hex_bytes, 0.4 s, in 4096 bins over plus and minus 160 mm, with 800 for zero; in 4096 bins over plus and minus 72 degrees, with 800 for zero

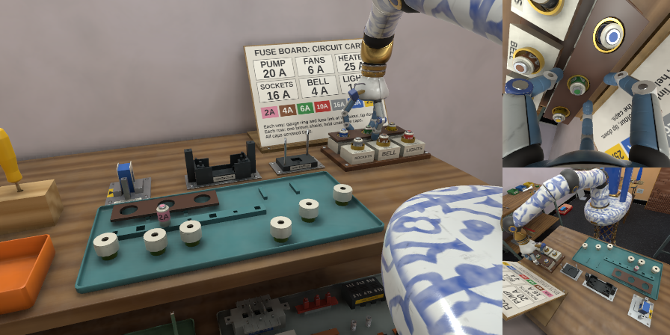R 308 313 889, -2 100 2, -25 -3 97, 64, tips 0 -47 146, 30 21 146, -30 21 146. Base. Camera 371, -2 43 90, 100 4 0

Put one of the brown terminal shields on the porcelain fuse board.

7F97FB81481E807800A7C8007E88037FF8157FD7F780C805800800800
